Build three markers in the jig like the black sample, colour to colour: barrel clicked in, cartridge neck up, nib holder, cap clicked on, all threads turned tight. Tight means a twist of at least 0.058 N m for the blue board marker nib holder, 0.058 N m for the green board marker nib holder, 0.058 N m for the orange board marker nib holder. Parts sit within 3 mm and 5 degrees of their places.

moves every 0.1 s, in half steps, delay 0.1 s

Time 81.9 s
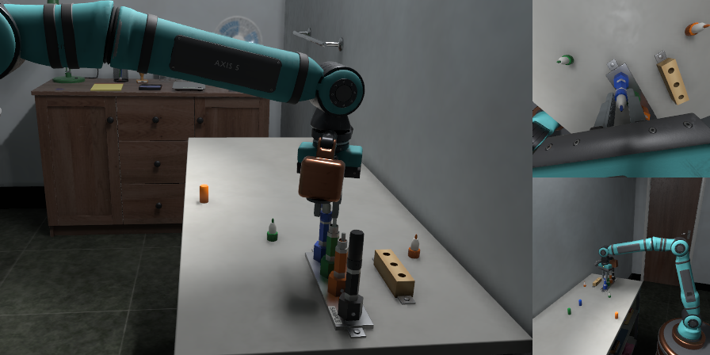C519 R531598481501600500596499471022

R500498500500630502500
R498498500500592500500
R498498499500548500500
hold
hold
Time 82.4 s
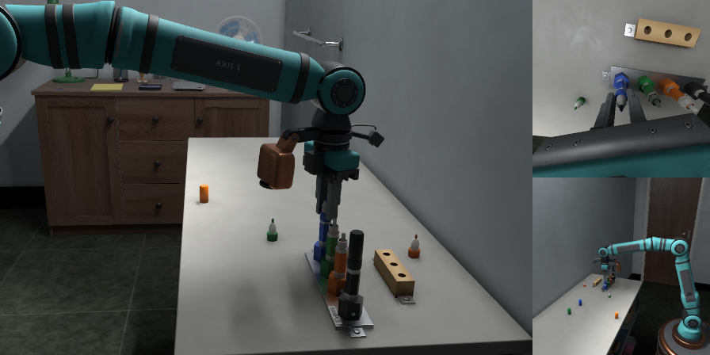C519 R531599481500600500545500411022

hold
R498498500500500500510
hold
hold
hold
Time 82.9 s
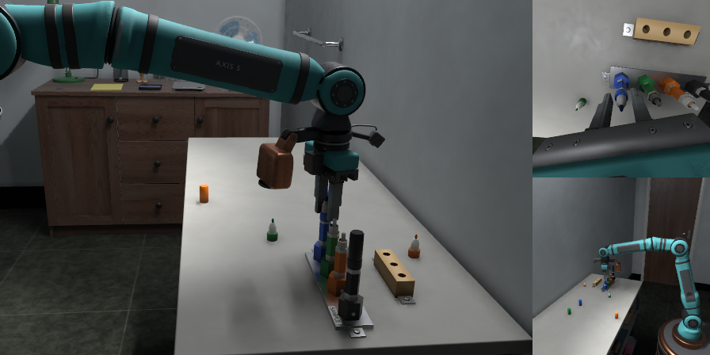C519 R531599481500600501545501411032

R498498499500492500500
R498498500500456500500
R500498500500412500500
R500498500500380498500
R498498500500366498500
